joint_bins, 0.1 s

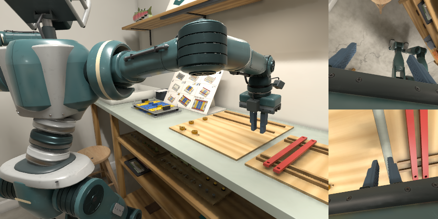R joints 73 125 -84 100 -84 71 13, 182 -658 88, 13 -10 -99, -61 -79 0, 20. L joints -12 115 26 111 118 -92 30, 364 370 235, 0 0 -100, 0 -100 0, 110. Torso joints 375. Base. Camera -458 -530 327, 92 29 -28, 29 -96 -3

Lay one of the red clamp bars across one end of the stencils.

130 128 121 115 131 124 114 46 128 128 128 128 128 128 128 255 129 128 128 128
